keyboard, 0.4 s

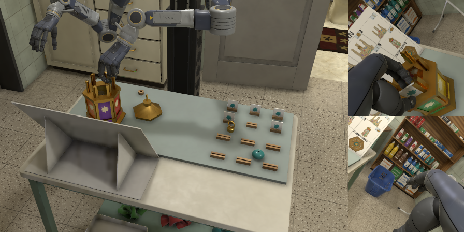R -532 809 1460, -11 90 -41, -23 -43 -87, 96, tips 15 -12 123, 21 106 124, 4 106 125, -13 107 122, -28 104 102. L -234 793 1214, -7 100 -5, 73 8 68, 21, tips 15 -29 124, 24 -65 125, 6 -65 126, -10 -41 62, -22 -40 56. Base. Camera 1813, 0 63 78, 100 -1 0

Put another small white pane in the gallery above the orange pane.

L> r6 middle 0 0 -1 ring 0 0 1 little 0 0 2
